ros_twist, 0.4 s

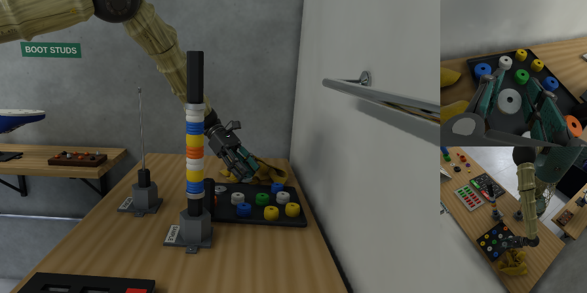R 907 -410 79, 10 -82 -56, -99 -12 0, 42. Base. Camera 302 -1048 404, 59 76 -28, 79 -61 2

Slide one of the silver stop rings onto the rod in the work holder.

twist: {linear: {x: -0.111, y: 0.032, z: 0.203}, angular: {x: 0.01, y: 0.02, z: 0.21}}
gripper: {position: 0.031}
cmd_vel: {linear: {x: 0.000, y: 0.000}, angular: {z: 0.000}}
